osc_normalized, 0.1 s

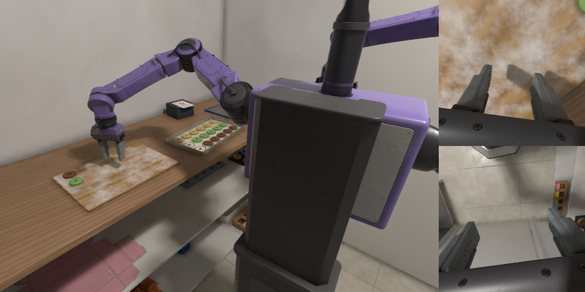R 355 56 267, 0 0 -100, 0 100 0, 94. L -90 680 64, 1 -1 -100, -40 92 -1, 53. Base. Camera -547 -98 534, 74 50 -46, 57 -82 2

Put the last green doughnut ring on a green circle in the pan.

[0.000, 0.000, 0.000, 0.000, 0.000, 0.000, -1.00, -0.147, 0.034, -0.006, 0.004, -0.004, 0.037, -0.14, 0.000, 0.000, 0.000]
